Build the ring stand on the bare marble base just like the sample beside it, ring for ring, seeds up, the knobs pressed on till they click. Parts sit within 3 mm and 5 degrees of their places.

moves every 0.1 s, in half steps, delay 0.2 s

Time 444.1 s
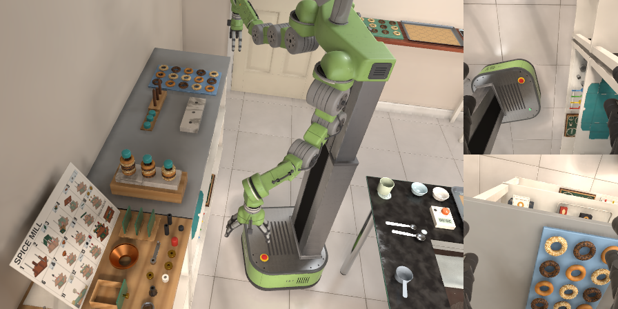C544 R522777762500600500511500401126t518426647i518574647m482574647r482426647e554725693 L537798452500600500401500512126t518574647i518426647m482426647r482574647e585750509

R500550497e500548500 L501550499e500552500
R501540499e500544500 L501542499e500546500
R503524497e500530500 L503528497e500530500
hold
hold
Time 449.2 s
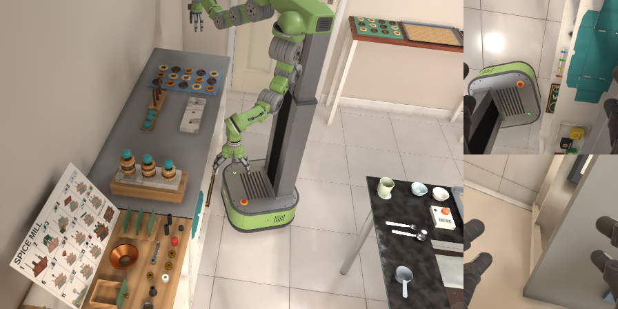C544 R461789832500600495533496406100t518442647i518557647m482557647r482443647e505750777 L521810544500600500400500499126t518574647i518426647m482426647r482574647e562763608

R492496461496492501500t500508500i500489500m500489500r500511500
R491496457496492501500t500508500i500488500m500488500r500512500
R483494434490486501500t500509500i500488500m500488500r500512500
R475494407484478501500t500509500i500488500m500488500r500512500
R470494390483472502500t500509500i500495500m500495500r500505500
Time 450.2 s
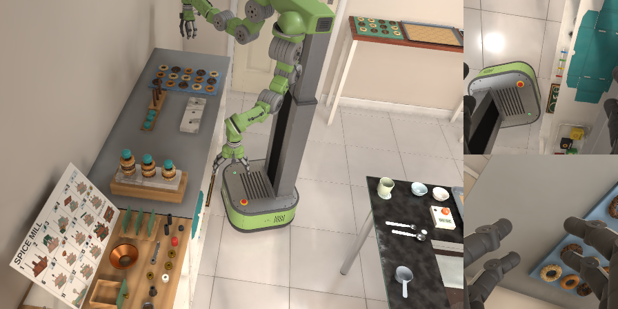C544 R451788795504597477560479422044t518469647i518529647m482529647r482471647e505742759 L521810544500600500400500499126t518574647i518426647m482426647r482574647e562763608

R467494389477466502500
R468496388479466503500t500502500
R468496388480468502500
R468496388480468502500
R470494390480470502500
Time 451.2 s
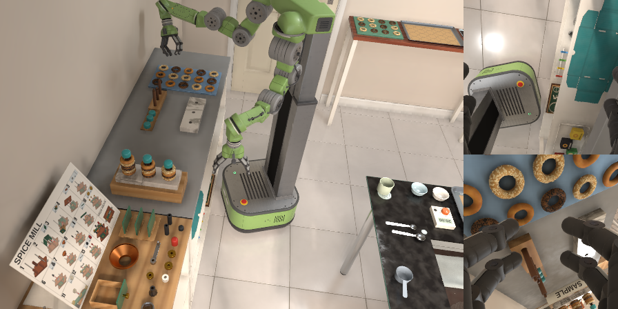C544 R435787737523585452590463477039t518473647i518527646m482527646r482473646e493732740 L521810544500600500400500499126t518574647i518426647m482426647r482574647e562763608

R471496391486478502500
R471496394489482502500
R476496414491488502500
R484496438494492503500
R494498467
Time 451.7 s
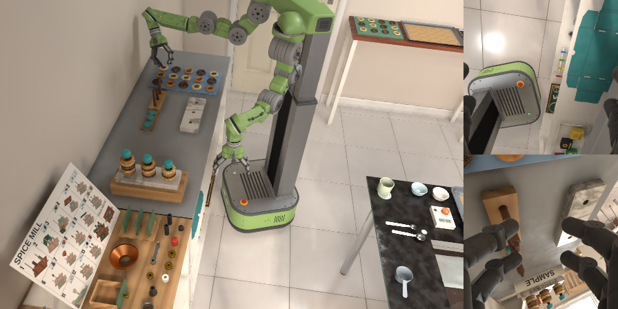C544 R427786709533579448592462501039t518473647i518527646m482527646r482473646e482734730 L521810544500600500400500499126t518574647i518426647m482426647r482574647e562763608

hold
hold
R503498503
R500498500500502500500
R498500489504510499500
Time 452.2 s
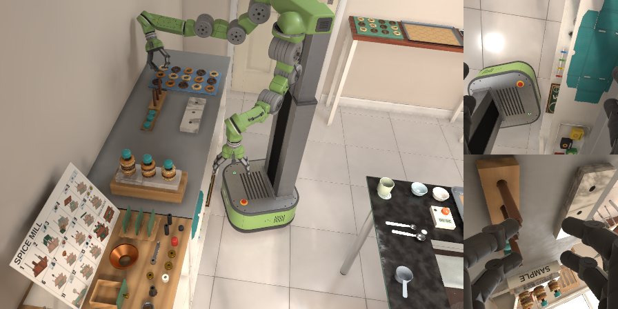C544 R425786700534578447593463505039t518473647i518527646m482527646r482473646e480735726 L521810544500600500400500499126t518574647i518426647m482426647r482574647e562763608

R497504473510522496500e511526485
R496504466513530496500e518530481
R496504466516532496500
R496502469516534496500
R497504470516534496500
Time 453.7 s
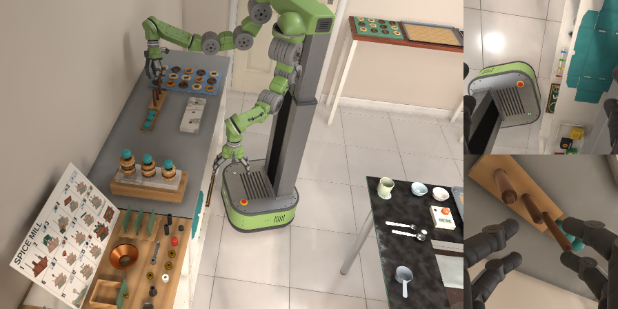C544 R420789682507592463564467431039t518473647i518527646m482527646r482473646e489753713 L521810544500600500400500499126t518574647i518426647m482426647r482574647e562763608

R497502476516536496500
R497504476516536496500
R496502474516534496500
R496502474516534496500
R496504474517534495500
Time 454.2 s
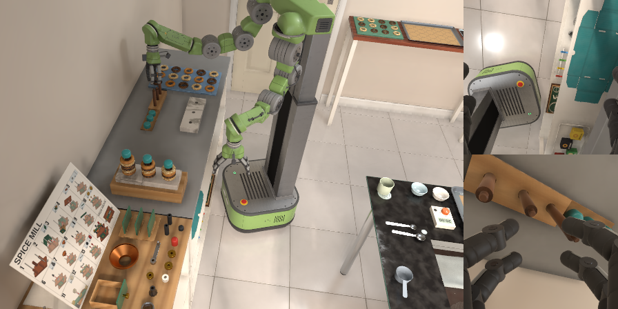C544 R418791676500597475538477410039t518473647i518527646m482527646r482473646e489754707 L521810544500600500400500499126t518574647i518426647m482426647r482574647e562763608

R494504473517534495500
R493504469516534496500
R494504467516534496500
R493504466516532496500
R492504467514528498500
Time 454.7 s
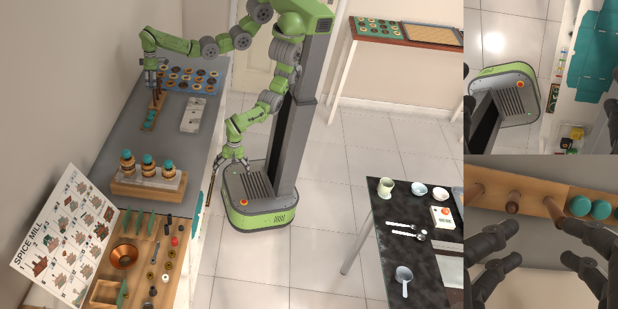C544 R416792669499600490509490401039t518473647i518527646m482527646r482473646e487752699 L521810544500600500400500499126t518574647i518426647m482426647r482574647e562763608

R497502479508518500500
R500500494
hold
hold
hold
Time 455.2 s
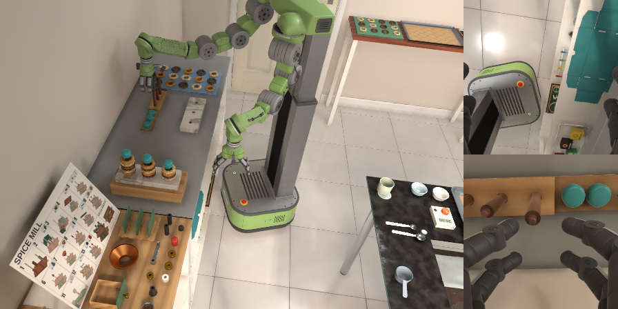C544 R414793662500600500489500401039t518473647i518527646m482527646r482473646e484747692 L521810544500600500400500499126t518574647i518426647m482426647r482574647e562763608

hold
R503498503
R504498504
hold
hold
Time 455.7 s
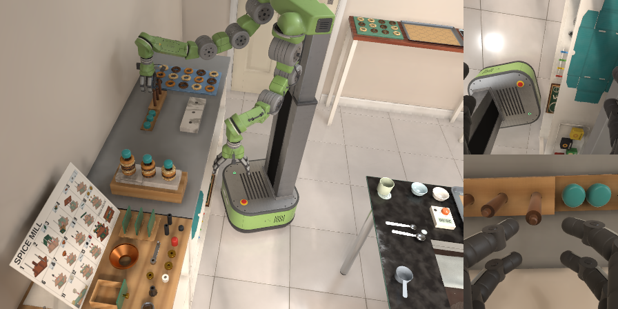C544 R414793663499600500489500401039t518473647i518527646m482527646r482473646e484748692 L521810544500600500400500499126t518574647i518426647m482426647r482574647e562763608

hold
R503512506t500505500i500495500m500495500r500504500
R504528510
R504538510t500505500r500504500
R503534506t500505500i500495500m500495500r500504500
R501520504t500505500r500504500
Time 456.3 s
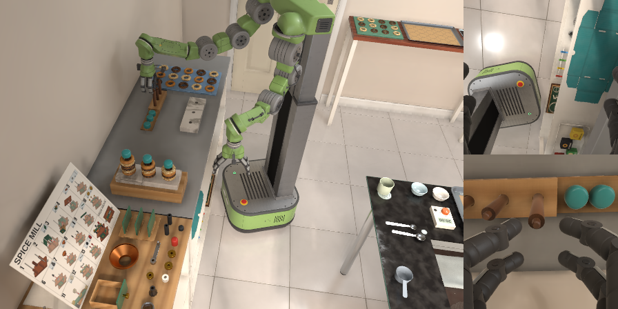C544 R415796664500600500489500401032t518477647i518524646m482524646r482475646e485749693 L521810544500600500400500499126t518574647i518426647m482426647r482574647e562763608

Rt500505500i500496500m500496500r500504500
Rt500505500i500496500m500496500r500504500
Rt500505500i500496500m500496500r500504500
Rt500505500i500496500m500496500r500504500
Rt500505500i500495500m500495500r500504500
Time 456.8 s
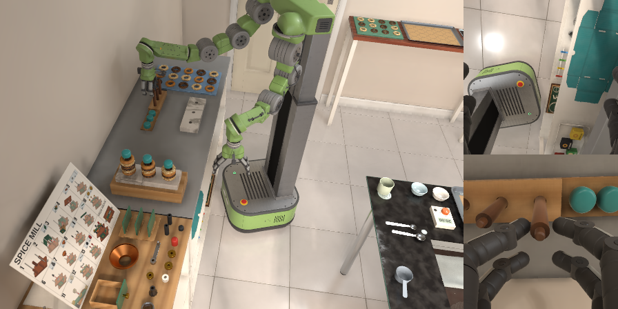C544 R414801664499600500489500401018t518484647i518518646m482518646r482481646e485751693 L521810544500600500400500499126t518574647i518426647m482426647r482574647e562763608

Rt500499500i500501500r500504500
Rm500495500r500504500
Rt500499499i500500499m500495500r500504500
Rm500495500r500504500
Rm500495500r500505500
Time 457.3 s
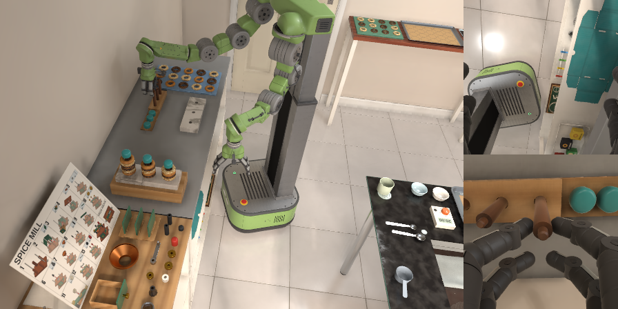C544 R414800664499600500489500401015t518486647i518517647m482512646r482487646e485751693 L521810544500600500400500499126t518574647i518426647m482426647r482574647e562763608

Rm500495500r500505500
Rr500505500
Rt500502500i500497500m500497499r500503499
Rt500507498i500489497m500489495r500510495
Rt500512495i500482493m500482490r500517491
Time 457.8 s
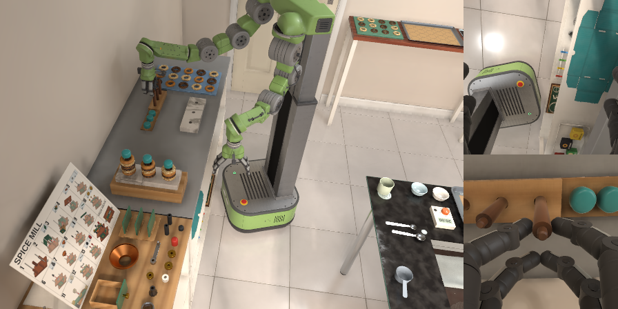C544 R414801664499600500489500401015t518486646i518517646m482506647r482492647e485752693 L521810544500600500400500499126t518574647i518426647m482426647r482574647e562763608

Ri500484493m500483491
Rt500512495i500484493m500483491r500517492
R501486501m500483491
R504472502i500483493m500482491r500517491
R517454504t500512495r500518491
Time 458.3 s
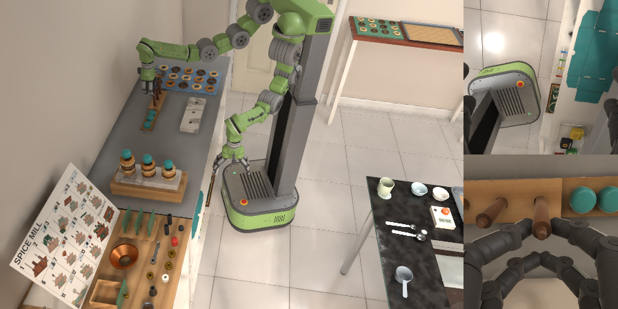C544 R414800664500600500489500401010t518488646i518514646m482504646r482494646e485752693 L521810544500600500400500499126t518574647i518426647m482426647r482574647e562763608

R536450507
R567462514t500513494i500482492m500481489r500519490
R597480520
R615494525500500497500
R618498525
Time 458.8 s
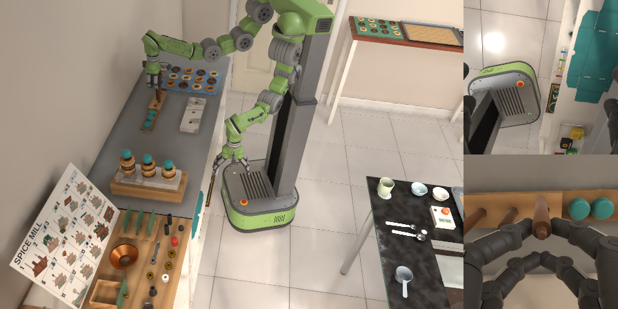C544 R424791666499600500489500401010t518489646i518514646m482504646r482494646e490752694 L521810544500600500400500499126t518574647i518426647m482426647r482574647e562763608

R616500524
R618500522
R615500522
R609500522
R588500520e579482533 Le500502500
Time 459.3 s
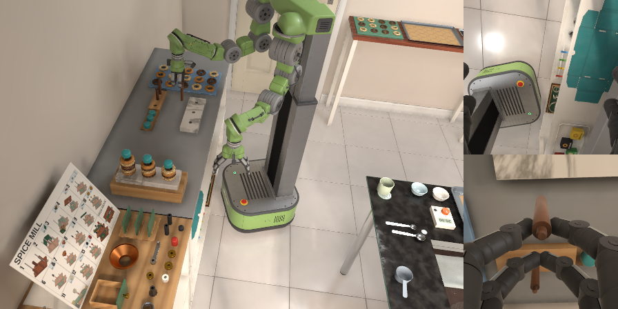C544 R453790672499600499489499401010t518489646i518514646m482504646r482494646e515757703 L521810544500600500400500499126t518574647i518426647m482426647r482574647e562763608

R564500514
R534500507
R514504503
hold
hold
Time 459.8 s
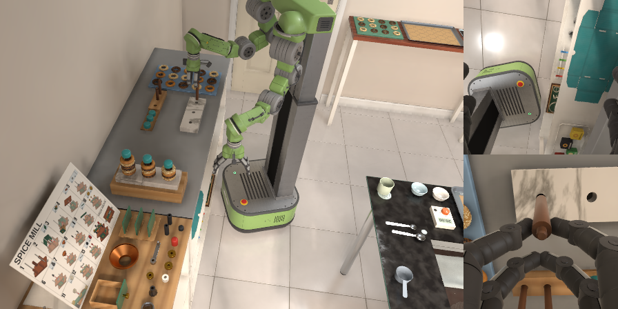C544 R469790675499600500489500401010t518489646i518514646m482504646r482494646e532755710 L522810544500600500400500499126t518574647i518426647m482426647r482574647e562764607

R497512503
R497524503
R497532503
R500532503
R500520503
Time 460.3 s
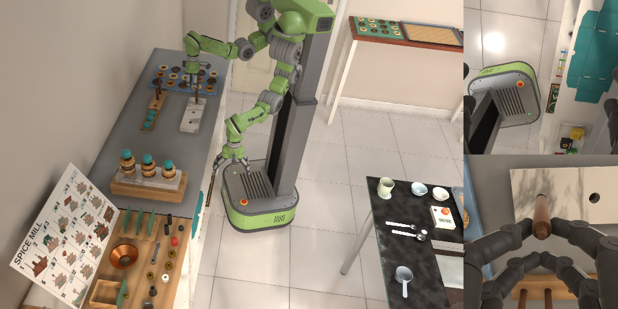C544 R469794675500600500489500401010t518489646i518514646m482504646r482494646e532757710 L521810544500600500400500499126t518574647i518426647m482426647r482574647e562764608

R501506501
hold
hold
hold
R501512501t500510496i500486494m500485493r500514493e503502500
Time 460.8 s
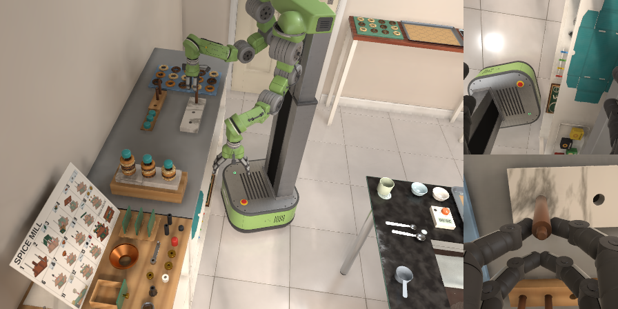C544 R468797675500600500489500401010t518489646i518514646m482504646r482494646e532760710 L521810544500600500400500499126t518574647i518426647m482426647r482574647e562764608

R501522501t500503499i500495499m500495498r500505498e504506502
R503518503t500499500i500501500m500501500r500499500e503508500
Rt500499500i500501500r500499500e500504500
Rt500498500i500502500m500501500r500499500
R501496501t500498500i500502500m500502500r500498500
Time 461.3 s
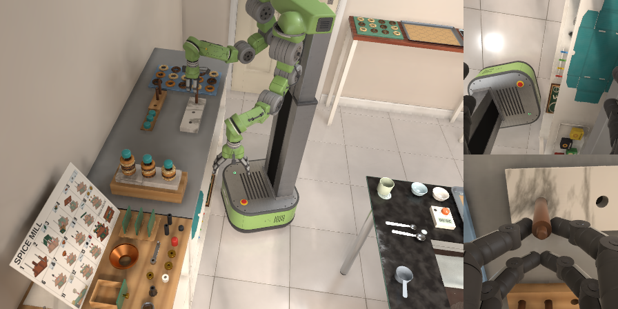C544 R468801675500600500489500401013t518487646i518516646m482506647r482492647e533761711 L521810544500600500400500499126t518574647i518426647m482426647r482574647e562764607

R500476503t500495500i500505500m500507500r500493500
R493454504t500489500i500511500m500517500r500485500
R461450514t500488500i500512500m500518500r500484500
R428462525t500493500i500508500m500514500r500488500
R401482534t500497500i500502500e424472485
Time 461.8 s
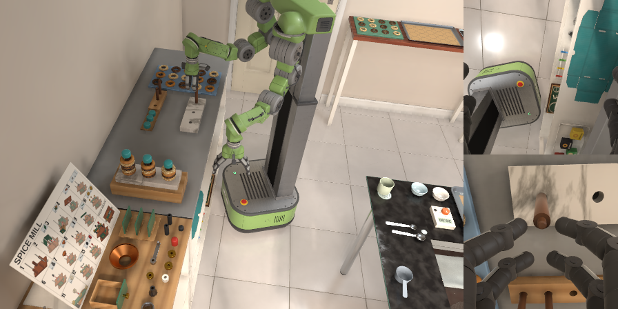C544 R467795676500600500489500401030t518478647i518524647m482517647r482482647e532758710 L521810544500600500400500499126t518574647i518426647m482426647r482574647e562764607

R391498537i500499500e418480488
R386506539e415482493
R388508540e411486495 Le500500500
R391506540
R396506538
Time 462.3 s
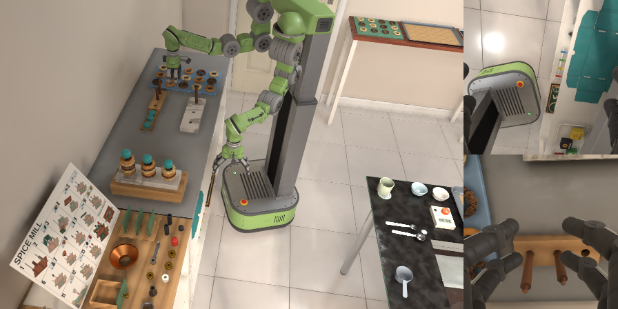C544 R441792684501600500489500401039t518473647i518528647m482527647r482473647e513751707 L521810544500600500400500499126t518574647i518426647m482426647r482574647e562764607

R414504530
R438504521
R470502511
R491500505
hold
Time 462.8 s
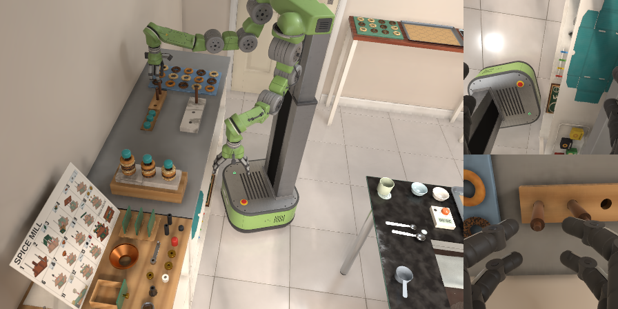C544 R419794691501600500489500401039t518473647i518527647m482527647r482473647e493746707 L521810544500600500400500499126t518574647i518426647m482426647r482574647e562764608

hold
hold
hold
R501500499
R501500499
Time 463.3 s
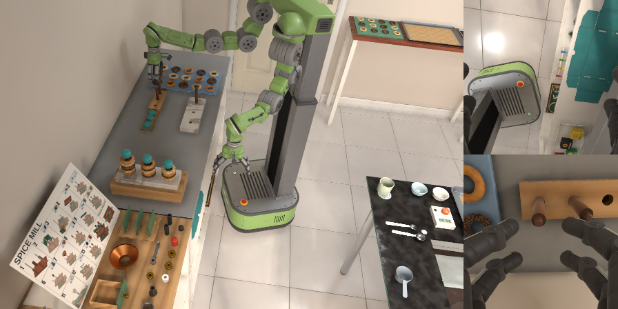C544 R419794691500600500489500401039t518473647i518527647m482527647r482473647e493746707 L521810544500600500400500499126t518574647i518426647m482426647r482574647e562764608

hold
hold
R501498501
hold
R501500501t500502500i500498500m500498500r500502500
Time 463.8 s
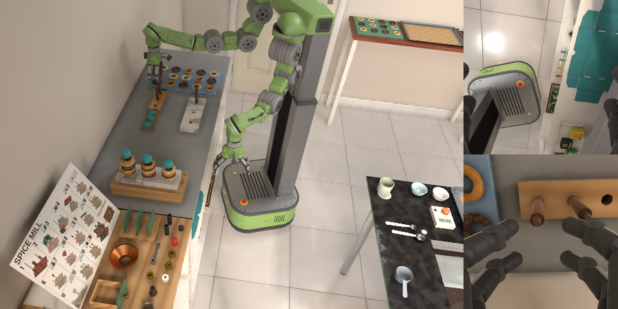C544 R418794691500600500489500401039t518473647i518527647m482527647r482473647e493746707 L521810544500600500400500499126t518574647i518426647m482426647r482574647e562764608

R500516503t500505500i500495500m500495500r500505500
R495536507t500505500m500495500
R497546508t500505500i500495500m500495500r500505500
R500542506t500505500i500495500m500495500r500505500
R501526501t500505500i500495500m500495500r500505500
Rt500505500i500495500m500495500r500505500
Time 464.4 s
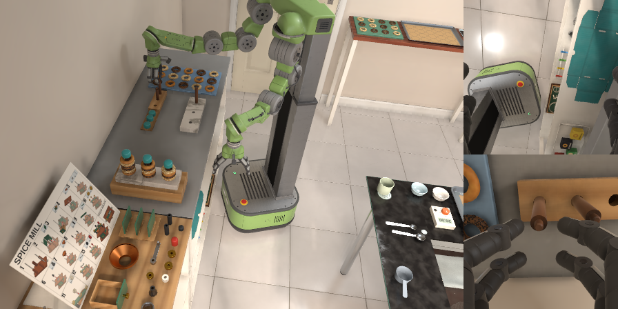C544 R417800692500600500489500401028t518478647i518523647m482522647r482478647e492749707 L521810544500600500400500499126t518574647i518426647m482426647r482574647e562764608

R503500500t500505500i500495500m500495500r500505500
Rt500505500i500495500m500495500r500505500
Rt500505500i500495500m500495500r500505500
Rt500500499i500499500m500495500r500505500
Rt500499500m500495500r500505500
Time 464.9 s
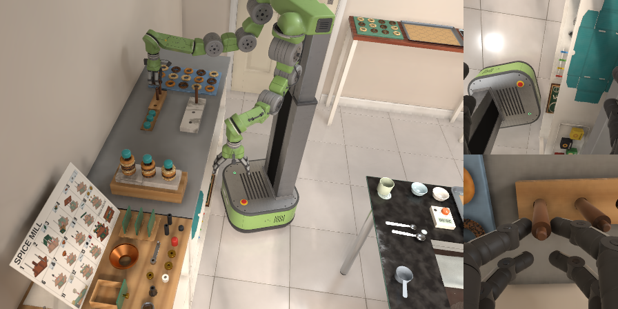C544 R418804692500600500489500401014t518486647i518516647m482515647r482485647e492751707 L521810544500600500400500499126t518574647i518426647m482426647r482574647e562764608

Rm500495500r500505500
Rm500495500r500505500
Rt500502499i500497499m500498499r500502499
Rt500507497i500490496m500493496r500507496
Rt500507497m500492496r500508496
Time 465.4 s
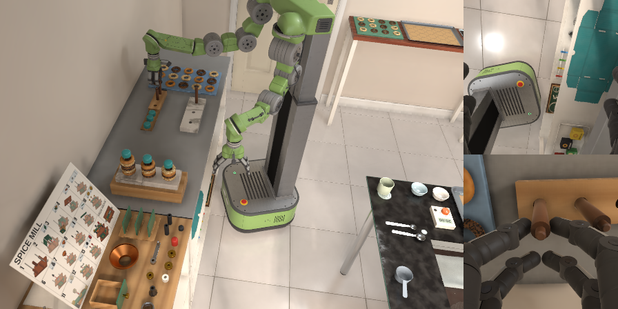C544 R417804692500600500489500401014t518485647i518515647m482508647r482492647e492751707 L521810544500600500400500499126t518574647i518426647m482426647r482574647e562764608

Ri500490497
Rt500507498
Ri500490497m500492497r500508497
Ri500490496m500492496r500508496
Rt500507497i500489495
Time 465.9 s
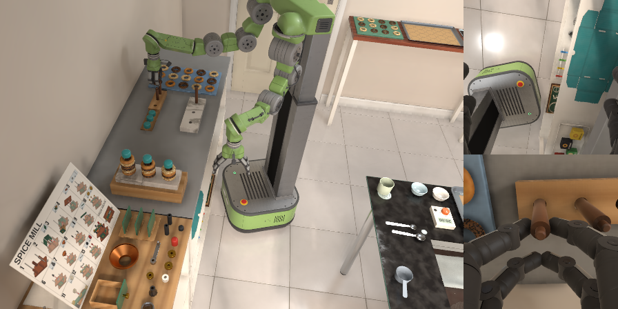C544 R417804692500600500489500401011t518487646i518513647m482506646r482494646e492751707 L521810544500600500400500499126t518574647i518426647m482426647r482574647e562764608

R501498501t500508497m500491496r500509496
R501488501
R501476501i500488496r500509496
R509460498t500508496i500488495m500490495
R519450488t500509496r500510495
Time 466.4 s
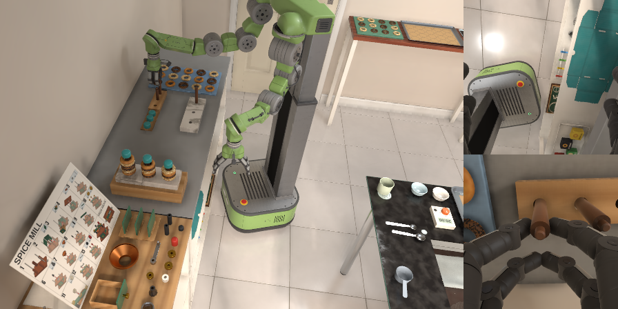C544 R417803692500600500489500401011t518487647i518513646m482506645r482494645e492751707 L521810544500600500400500499126t518574647i518426647m482426647r482574647e562764608

R542458469i500487495m500489495
R566474451t500510496i500485494m500488494r500512494
R582490439t500511495i500483493m500486493r500514493
R588496433t500513495i500481492m500484492r500516492
R588500433t500513494i500481491m500483491
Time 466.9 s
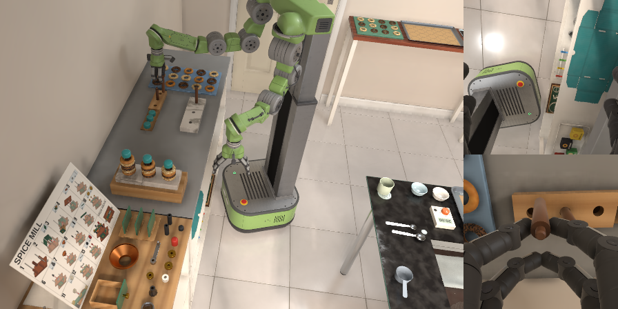C544 R425794686500600500489500401010t518487646i518513646m482506645r482494645e498749706 L521810544500600500400500499126t518574647i518426647m482426647r482574647e562764608

R588500433
R588500433e554508486
R588500433e552506488
R587500435e549498491 Le500500500
R584502437e544496492 Le500504500
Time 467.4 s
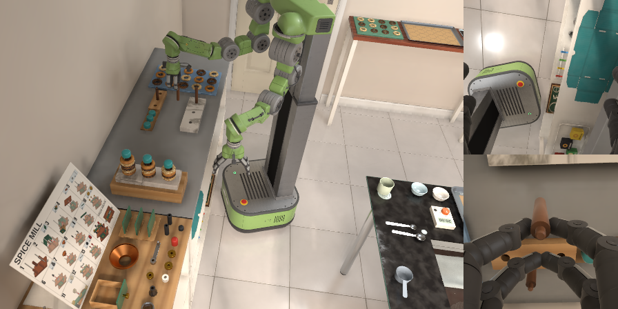C544 R447794669499600500489500401010t518488646i518513646m482505645r482495645e513753702 L521810544500600500400500499126t518574647i518426647m482426647r482574647e562764608

R570500449
R551500464
R528500483
R510500493
hold
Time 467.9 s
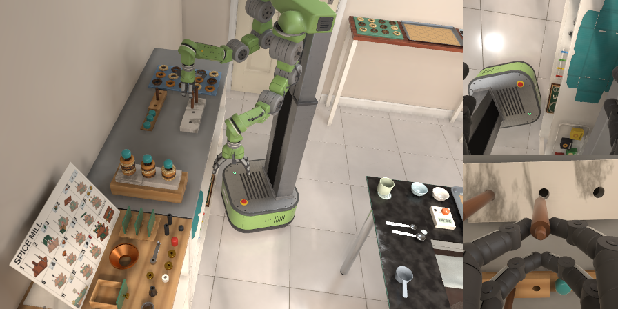C544 R466794654499600500489500401010t518488646i518513646m482505645r482495645e524754700 L522810544500600500400500499126t518574647i518426647m482426647r482574647e562764607

hold
R501498504
hold
R503504503
R501516501
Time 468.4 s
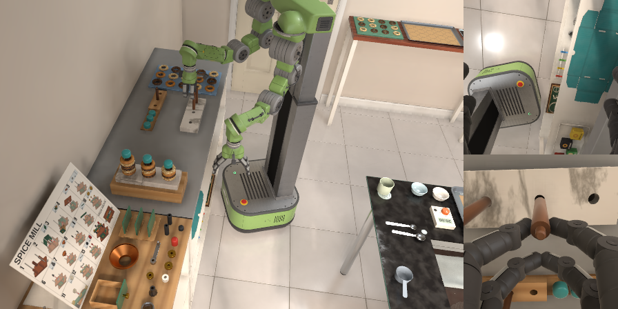C544 R467794653500600500489500401010t518488646i518513646m482505645r482495645e524754700 L521810544500600500400500499126t518574647i518426647m482426647r482574647e562764608

R500528503
R500534503
R500530503
hold
hold
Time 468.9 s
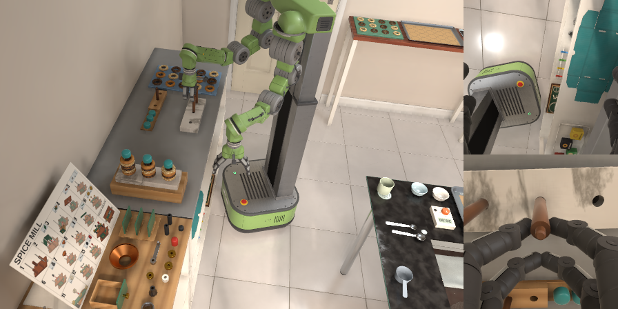C544 R467799654500600500489500401010t518488646i518513646m482505645r482495645e524757700 L521810544500600500400500499126t518574647i518426647m482426647r482574647e562764608

hold
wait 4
R503498503
hold
hold
hold
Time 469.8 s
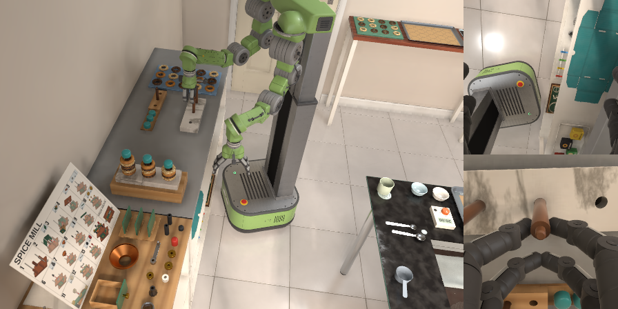C544 R466801654500600500489500401010t518488646i518513646m482505645r482495645e525758700 L521810544500600500400500499126t518574647i518426647m482426647r482574647e562764608

R500510503t500508497i500488495m500490495r500510495
R500520503t500501499i500498499m500498499r500502499
R503518503t500499500i500501500m500501500r500499500
Rt500499500i500501500m500501500r500499500
Rt500498500i500502500m500502500r500498500
R500496503t500498500i500502500m500502500r500498500
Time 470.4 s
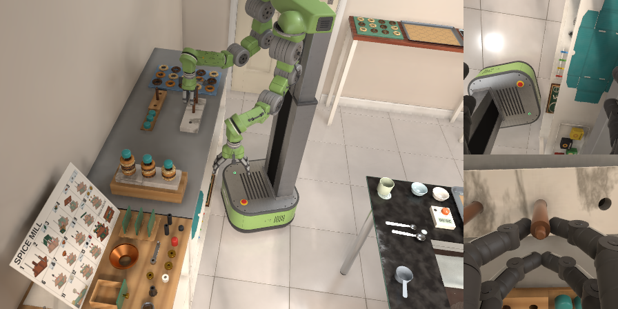C544 R466804654500600500489500401013t518486646i518514646m482507646r482493646e525760700 L521810544500600500400500499126t518574647i518426647m482426647r482574647e562764608

R500478503t500493500i500507500m500511500r500489500
R494460505t500488500i500512500m500517501r500483501
R474452516i500510500m500516501r500484501
R448456529t500495500
R423472540i500502500r500495500
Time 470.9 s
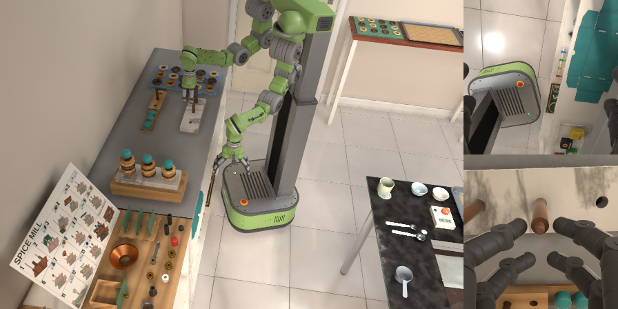C544 R466800654500600500489500401028t518478647i518521647m482517646r482484646e524758700 L521810544500600500400500499126t518574647i518426647m482426647r482574647e562764608

R410492547m500502500
R406504551
R406506551
R407506550
R407506550
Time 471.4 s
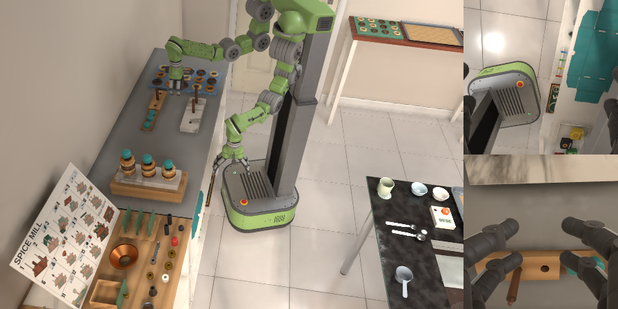C544 R447795663501600500489500401038t518473647i518527647m482527647r482473646e512752699 L521810544500600500400500499126t518574647i518426647m482426647r482574647e562764607

R407506550
R413506547
R432504538
R453502526
R477500513
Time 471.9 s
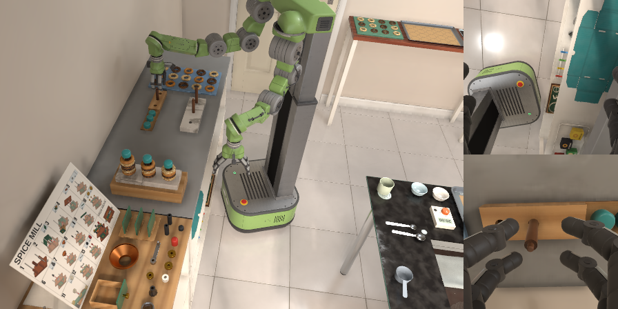C544 R423797675501600500489500401038t518473647i518527647m482527647r482473646e494747700 L521810544500600500400500499126t518574647i518426647m482426647r482574647e562764608

hold
hold
hold
hold
hold
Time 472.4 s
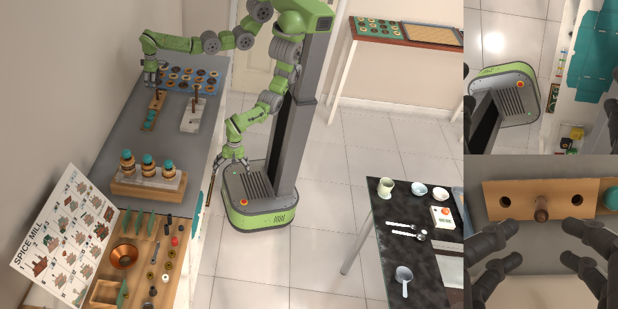C544 R416797678500600500489500401038t518473647i518527647m482527647r482473646e489745701 L521810544500600500400500499126t518574647i518426647m482426647r482574647e562764608

hold
hold
R501520501t500505500i500495500m500495500r500505500
R501542501
R501550501t500505500i500495500m500495500r500505500
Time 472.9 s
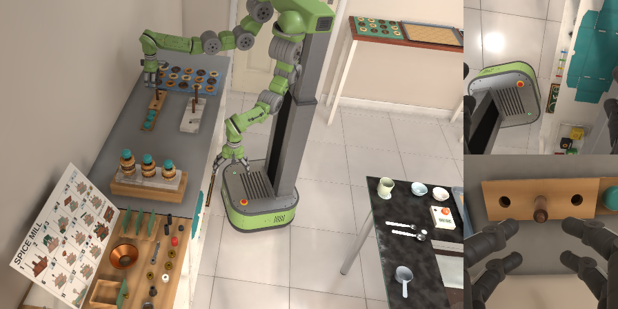C544 R416797678500600500489500401038t518473647i518527647m482527647r482473646e489745701 L521810544500600500400500499126t518574647i518426647m482426647r482574647e562764608

R500538503t500505500i500495500m500495500r500505500
R501522501t500505500i500495500m500495500r500505500
Rt500505500i500495500m500495500r500505500
Rt500505500i500495500m500495500r500505500
Rt500505500i500495500m500495500r500505500
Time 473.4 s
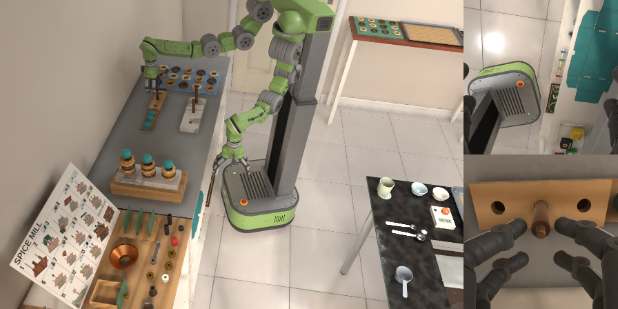C544 R416807678500600500489500401023t518481647i518520647m482520647r482480646e490750701 L521810544500600500400500499126t518574647i518426647m482426647r482574647e562764608

Rt500505500i500495500m500495500r500505500
Rt500501500i500499500m500495500r500505500
Rm500495500r500505500
Rm500495500r500505500
Rm500495500r500505500
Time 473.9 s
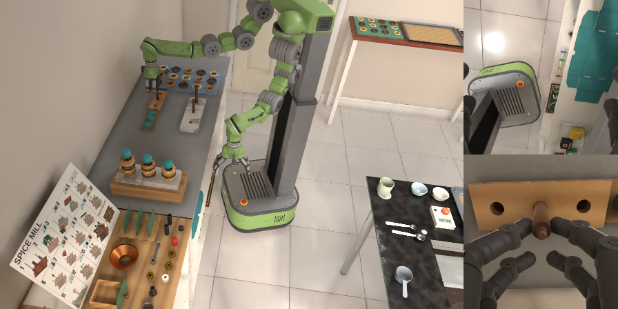C544 R416807678500600500489500401013t518487647i518516647m482512647r482488647e490750701 L521810544500600500400500499126t518574647i518426647m482426647r482574647e562764608

Rm500495500r500505500
Rt500504498i500494498m500496498r500504498
R501500501t500508497i500488495m500491495r500509495
Ri500489496m500492496r500507496
Rm500492496r500507496
